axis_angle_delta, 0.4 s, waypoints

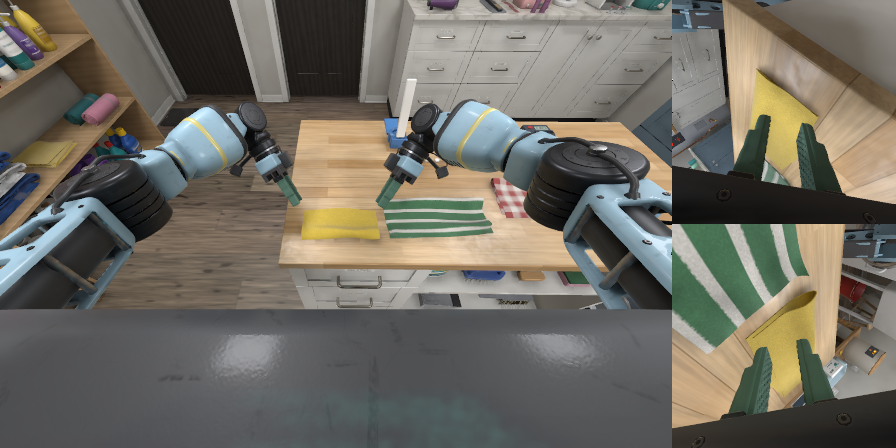R 532 -119 905, -50 49 -71, -82 1 58, 25. L 537 105 907, -50 -49 -71, 82 0 -57, 26. Base. Head 0 56. Camera 141 0 1379, 56 0 -83, 0 -100 0

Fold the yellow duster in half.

right position: -0.6 -1.5 3.9; rotation: -0.34 -0.93 0.13 15.0; gripper: 2.8
left position: -0.8 1.4 3.8; rotation: 0.32 -0.94 -0.12 14.9; gripper: 2.9
base: 0.0 0.0 0.0
head: 0.1 0.0
